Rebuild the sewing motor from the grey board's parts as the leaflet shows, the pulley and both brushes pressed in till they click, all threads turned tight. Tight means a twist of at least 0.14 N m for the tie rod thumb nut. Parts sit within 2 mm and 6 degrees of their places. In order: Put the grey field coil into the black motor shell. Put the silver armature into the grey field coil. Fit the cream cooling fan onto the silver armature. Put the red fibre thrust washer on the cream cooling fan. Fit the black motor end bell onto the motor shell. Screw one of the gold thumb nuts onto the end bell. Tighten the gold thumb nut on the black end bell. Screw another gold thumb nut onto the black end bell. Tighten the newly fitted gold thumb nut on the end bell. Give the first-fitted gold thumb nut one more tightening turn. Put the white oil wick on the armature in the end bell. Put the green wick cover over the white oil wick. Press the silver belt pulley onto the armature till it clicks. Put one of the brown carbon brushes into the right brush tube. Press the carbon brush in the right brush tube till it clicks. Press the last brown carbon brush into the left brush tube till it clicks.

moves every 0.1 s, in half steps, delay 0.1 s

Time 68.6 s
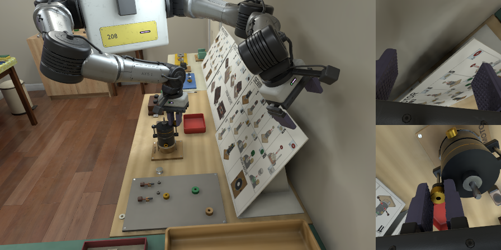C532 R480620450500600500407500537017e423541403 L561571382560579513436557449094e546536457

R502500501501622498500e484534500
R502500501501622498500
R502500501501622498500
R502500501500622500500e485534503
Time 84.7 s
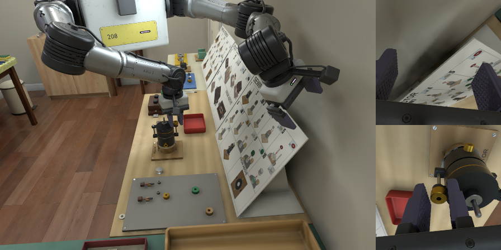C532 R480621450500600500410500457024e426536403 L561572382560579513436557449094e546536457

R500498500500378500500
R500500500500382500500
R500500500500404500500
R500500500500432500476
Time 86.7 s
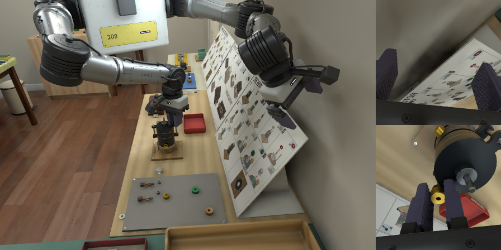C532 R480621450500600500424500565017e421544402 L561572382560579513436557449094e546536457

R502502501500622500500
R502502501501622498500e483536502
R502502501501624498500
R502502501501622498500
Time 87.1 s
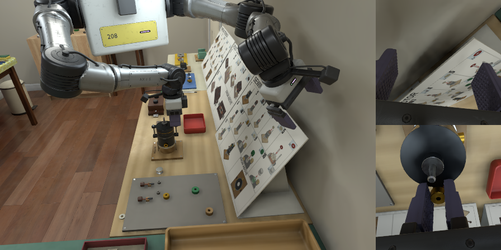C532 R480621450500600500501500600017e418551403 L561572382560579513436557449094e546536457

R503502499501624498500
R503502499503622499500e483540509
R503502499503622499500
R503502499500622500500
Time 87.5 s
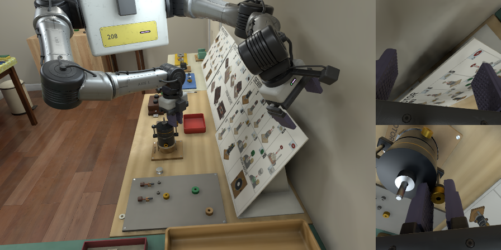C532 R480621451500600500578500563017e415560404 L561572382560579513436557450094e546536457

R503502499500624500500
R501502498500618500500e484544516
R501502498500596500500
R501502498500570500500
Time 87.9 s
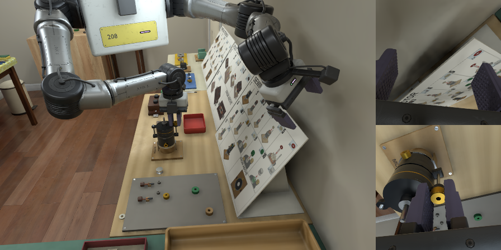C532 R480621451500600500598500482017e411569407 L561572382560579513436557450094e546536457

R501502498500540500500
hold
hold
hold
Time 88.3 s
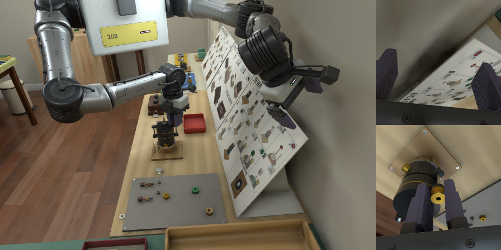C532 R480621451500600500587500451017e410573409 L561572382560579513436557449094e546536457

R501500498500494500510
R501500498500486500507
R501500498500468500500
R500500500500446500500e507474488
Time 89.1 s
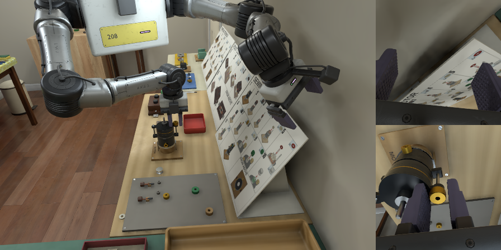C532 R480621451500600500598500518024e412566406 L561571382560579513436557449094e546536457

R500498500500378500500
R500500500500378500500e515458490
R500500500500378500500
R500500500500378500500
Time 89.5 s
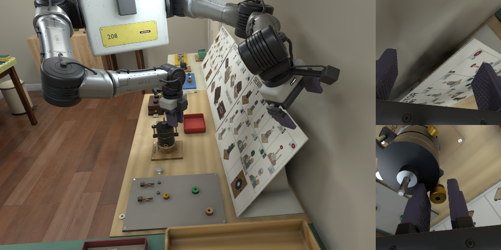C532 R480621451500600500548500587024e416557404 L561571382560579513436557450094e546536457

R500500500500378500500e519458495
R500500500500378500500
R500498500500378500500
R500500500500378500500
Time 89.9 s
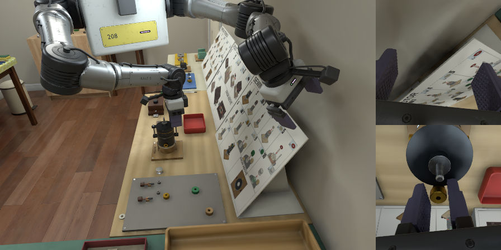C532 R480621450500600500464500593024e419549403 L561572382560579513436557449094e546536457

R500500500500378500500
R500500500500378500500e520462502
R500498500500378500500
R500500500500378500500
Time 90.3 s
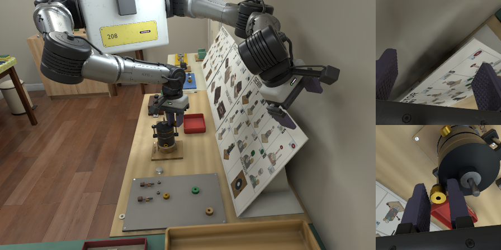C532 R480621451500600500405500532024e423542403 L561571382560579513436557449094e546536457

R500500500498378499500
R500500500500378500500e519468507
R500500500500378500500
R501500498500378500500
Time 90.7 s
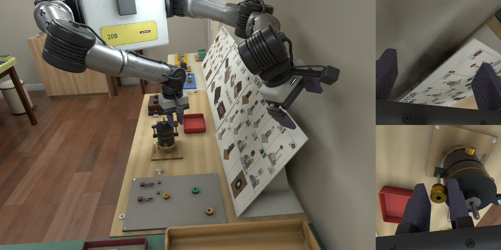C532 R480621451500600500415500447024e426535404 L561572382560579513436557449094e546536457

R500500500500378500500
R500498500500382500500e513470505
R500500500501404498500
R500500500501432498476
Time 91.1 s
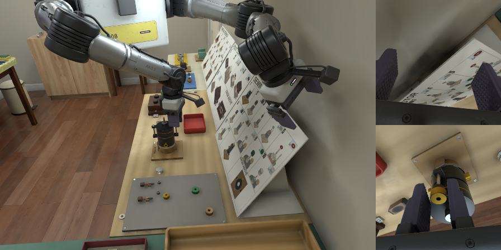C532 R481621450500600500484500401024e430530405 L561572382560579513436557450094e546536457

R499500502500468500500
R500500500500500500500
R500500500500530500500
R500500500500552500500
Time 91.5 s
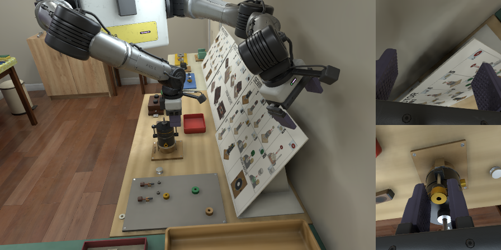C532 R480621450500600500500500400022e430528405 L561571382560579513436557449094e546536457

R500500500500582500500e491510495
R500500500500606500500
R500500500500620500500
R499500502502622501500
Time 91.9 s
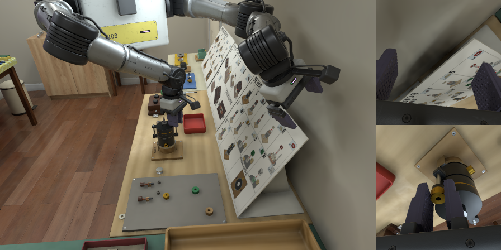C532 R480621450500600500441500419017e429531405 L561571382560579513436557449094e546536457

R499500502502622501500e485524494
R501500503502622501500
R501500503500622500500
R501500503500622500500
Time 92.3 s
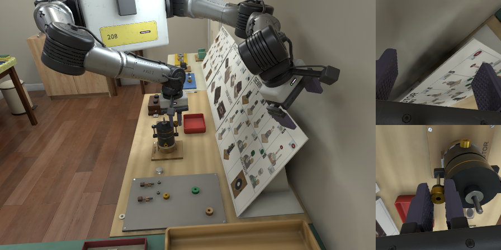C532 R480621450500600500400500494017e425537403 L561572382560579513436557449094e546536457

R501500503502622501500
R502500501503622499500e483530497
R502500501501622498500
R502500501500622500500
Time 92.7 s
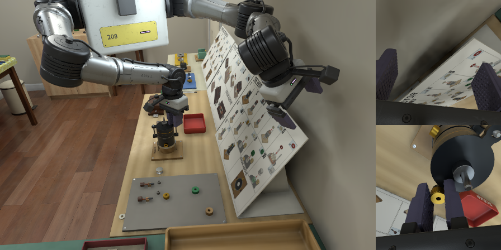C532 R480621450500600500431500573017e422544403 L561572382560579513436557449094e546536457

R502500501500622500500
R502500501500622500500e485534503
R502500501501622498500
R502500501501622498500
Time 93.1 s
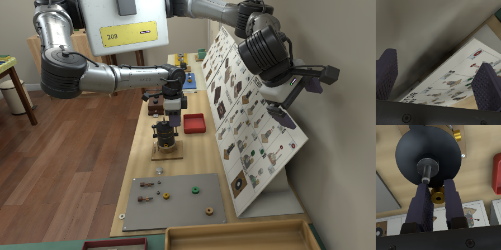C532 R480621450500600500512500599017e418551403 L561571382560579513436557449094e546536457

R502500501500622500500
R503500499502622501500e483540509
R503500499501622498500
R503500499500622500500
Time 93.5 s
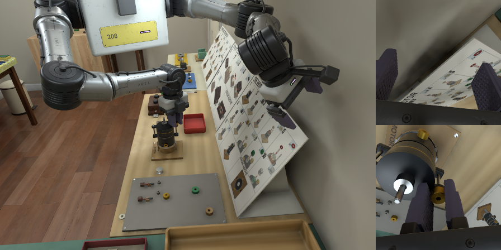C532 R480621451500600500584500554017e415560404 L561572382560579513436557449094e546536457

R503500499500622500500e483544513
R501500498501620498500
R501500498500596500500
R501500498500568500500e492524509
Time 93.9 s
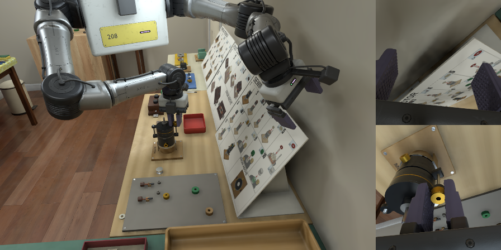C532 R480621451500600500596500472017e411569407 L561572382560579513436557450094e546536457

R500500500500538500500
hold
hold
hold
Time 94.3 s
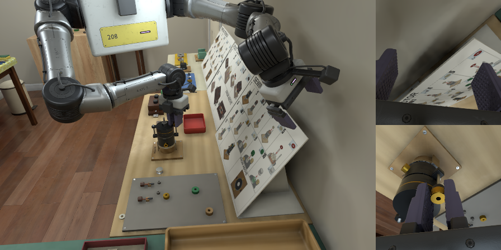C532 R480621451500600500587500450017e410572409 L561572382560579513436557449094e546536457

R500500500500500500510
R500500500500500500507
hold
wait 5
R500490500
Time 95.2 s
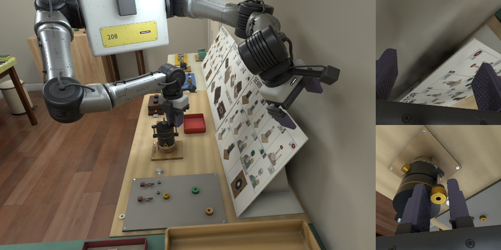C532 R480621451500600500587500451024e410572409 L561572382560579513436557449094e546536457

R500478496500496500506
R498472476499480497500
R496474451495460492500
R496486428487442483500
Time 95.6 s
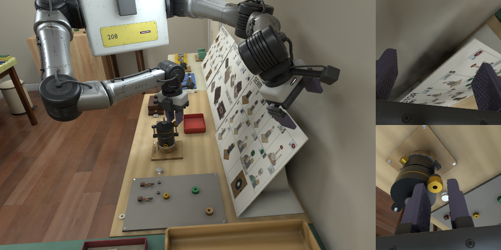C532 R480617447501600500591499459024e410570407 L561572382560579513436557450094e546536457

R498496413479432476500e445450463
R497506407472428477500
R498510406467426481500
R496520409470428492500
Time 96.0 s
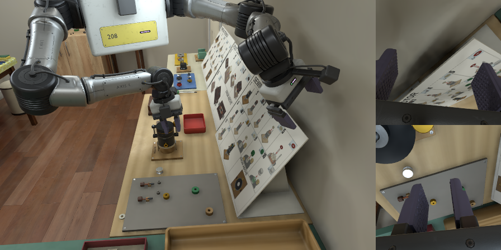C532 R479616430519597488598482508030e399561400 L561571382560579513436557449094e546536457

R493530410474428505500e475460483
R489542412483428520500e496458486
R488550414493428531500e514464492
R486556417505428535500
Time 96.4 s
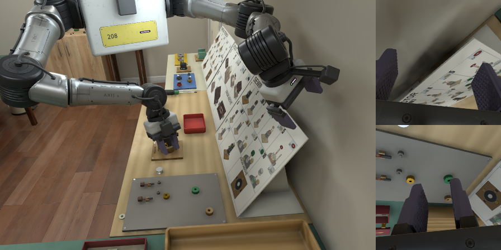C532 R478624411520597485581492558030e394553397 L561572382560579513436557449094e546536457

R487558420512430535500
R487556427514436527500
R491550437512442519500
R493538456507458509500
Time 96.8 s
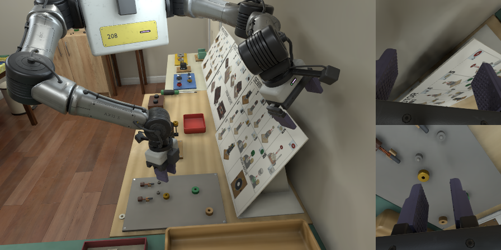C532 R475635395503600499545500589030e400552397 L561571382560579513436557449094e546536457

R496524472501474503500
R498510487499488502500
hold
hold
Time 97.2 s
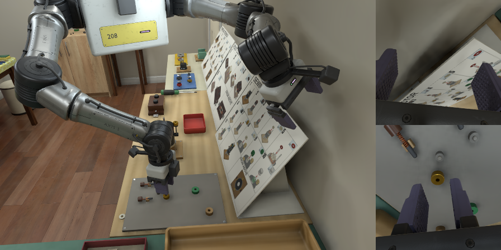C532 R474640389500600501530500595030e403555399 L561572382560579513436557449094e546536457

R500500500498500499500
hold
hold
R500510500
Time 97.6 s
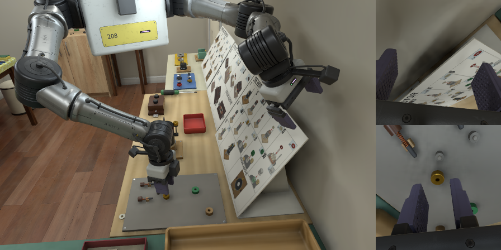C532 R474640389500600500530500595030e403555399 L561572382560579513436557449094e546536457

R500522500
R500536500
R499542497
R501534498
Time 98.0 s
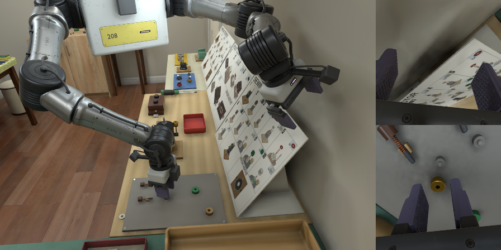C532 R474645389500600500530500595030e404558400 L561572382560579513436557449094e546536457

R500520500
hold
hold
R500500500
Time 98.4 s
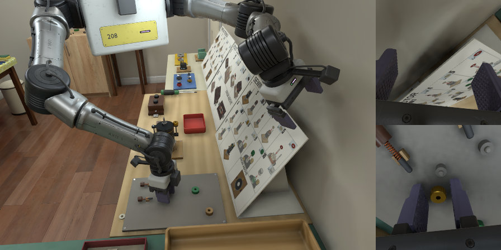C532 R474649389500600500530500595030e405561402 L561572382560579513436557449094e546536457

R500500500500500500470
hold
hold
hold
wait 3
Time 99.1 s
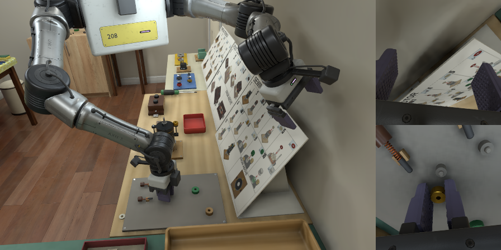C532 R474649389500600500530500595018e405561402 L561572382560579513436557449094e546536457

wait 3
R500488500
R502476501e496478491
R499454506500494500500e491464483
R497438517500484500500e482454480
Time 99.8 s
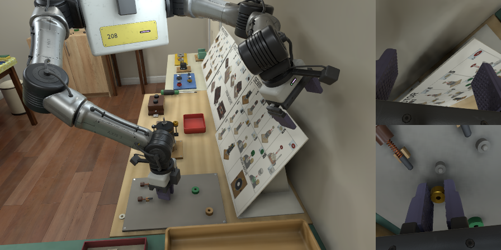C532 R474647389500600500530500595017e404559401 L561572382560579513436557449094e546536457

R491436543492462493500
R484446570483442485500
R480456588473430479500
R482460589468428479500
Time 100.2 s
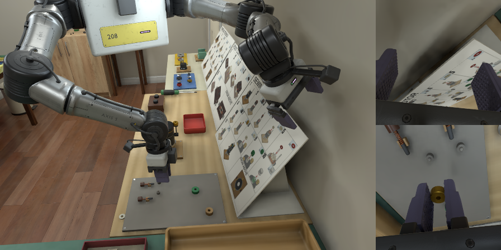C532 R472634398506600494505506600017e398550396 L561571382560579513436557449094e546536457

R484462590471428485500e484466491
R482462594477428496500e506462494
R481464596486428508500
R478466596496428519500
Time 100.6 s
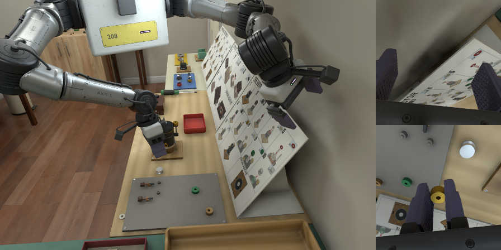C532 R469626417523596482457527586017e394542394 L561571382560579513436557449094e546536457

R475466597507428532500
R471466597514428539500
R475468590514432536500
R478474577511442525500
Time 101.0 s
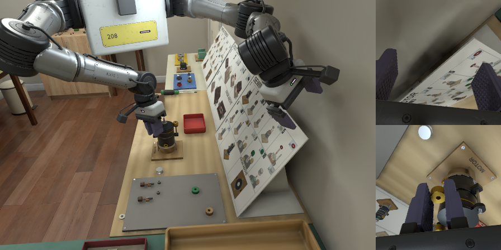C532 R464619437511599493416513552017e404531395 L561572382560579513436557449094e546536457

R484480555505458515500e541472513
R491486534503474506500e525480508
R498494515501488503500
R500498504502496501500
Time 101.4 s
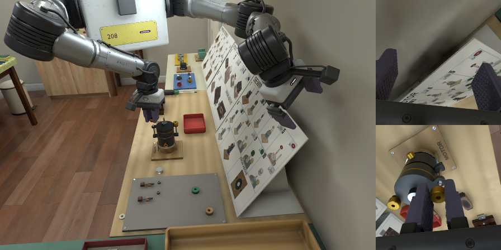C532 R460614449500600500403500523017e413525398 L561571382560579513436557450094e546536457

hold
R500500500
R500502500
R500514500
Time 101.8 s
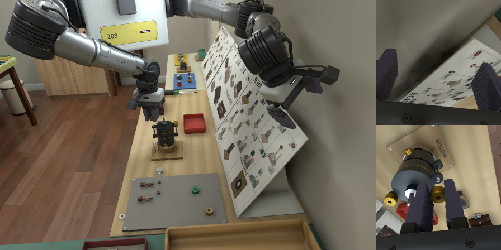C532 R460614450500600501402500521017e414525398 L561572382560579513436557449094e546536457

R500524500
R500528500
R500524500
hold
